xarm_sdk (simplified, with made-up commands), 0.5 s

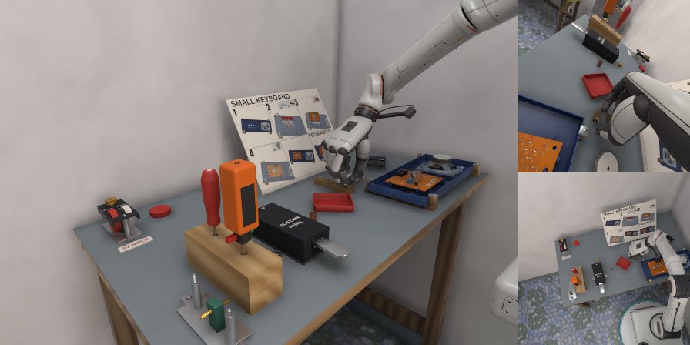R 586 71 24, 0 1 -100, 9 100 1, 0, tips 24 53 154, 26 77 157, 9 61 95, -14 58 85, -30 57 77. Camera 55 762 364, 77 -55 -33, -59 -80 -4
arm.set_servo_cartesian([586.1, 70.6, 23.5, 179.5, -0.3, 174.7])
arm.set_gripper_position(0)
arm.move_thumb(24.3, 53.4, 154.2)
arm.move_index(26.5, 77.2, 156.5)
arm.move_middle(9.3, 61.2, 94.8)
arm.move_ring(-13.7, 57.8, 84.7)
arm.move_little(-30.0, 57.2, 76.7)

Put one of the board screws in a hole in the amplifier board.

arm.set_servo_cartesian([573.0, 53.9, 64.6, 179.5, -0.3, 173.4])
arm.move_thumb(25.6, 63.7, 149.1)
arm.move_index(28.3, 67.2, 150.6)
arm.move_middle(9.3, 63.2, 89.3)
arm.move_ring(-14.7, 58.9, 80.0)
arm.move_little(-30.1, 58.2, 73.1)
